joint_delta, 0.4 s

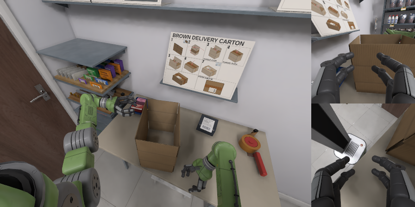R joints 3 -41 79 58 86 -149 35, 343 -113 62, -27 41 -87, 86 50 -4, 53, tips 18 -39 147, 18 29 147, -18 29 147, -18 -29 147. L joints 31 32 41 16 140 -147 52, 601 239 277, 13 -98 -14, -99 -13 -4, 53, tips 19 40 147, 18 -30 147, -18 -30 147, -18 30 147. Torso joints 783. Base. Camera 116 17 785, 72 14 -68, 19 -98 0

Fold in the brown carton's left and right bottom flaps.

R245331483766279633526475t500515500i500490499m500489499r500511499 L457463597636351647524474t500484500i500512499m500512499r500488499 B500500500
